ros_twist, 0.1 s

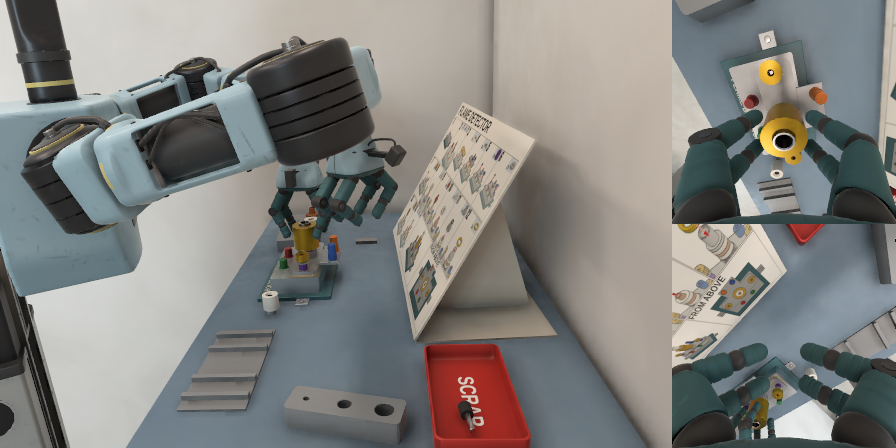R 430 -167 166, 0 0 -100, -94 -34 0, 27, tips 19 -22 110, 19 22 109, -19 22 109, -19 -22 109. L 422 44 105, 0 0 -100, 72 -70 0, 43, tips 19 30 131, 19 -30 131, -19 -30 131, -19 30 131. Base. Camera 82 -861 423, 39 87 -31, 90 -43 -8

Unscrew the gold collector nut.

right_twist: {linear: {x: 0.000, y: 0.000, z: 0.000}, angular: {x: 0.00, y: 0.00, z: 0.00}}
right_gripper: {position: 0.027}
right_thumb: {thumb_x: 0.000, thumb_y: 0.000, thumb_z: 0.000}
right_index: {index_x: 0.000, index_y: 0.000, index_z: 0.000}
right_middle: {middle_x: 0.000, middle_y: 0.000, middle_z: 0.000}
right_ring: {ring_x: 0.000, ring_y: 0.000, ring_z: 0.000}
left_twist: {linear: {x: 0.000, y: 0.000, z: 0.000}, angular: {x: 0.01, y: 0.00, z: -2.05}}
left_gripper: {position: 0.044}
left_thumb: {thumb_x: 0.000, thumb_y: 0.000, thumb_z: 0.000}
left_index: {index_x: 0.000, index_y: 0.000, index_z: 0.000}
left_middle: {middle_x: 0.000, middle_y: 0.000, middle_z: 0.000}
left_ring: {ring_x: 0.000, ring_y: 0.000, ring_z: 0.000}
cmd_vel: {linear: {x: 0.000, y: 0.000}, angular: {z: 0.00}}
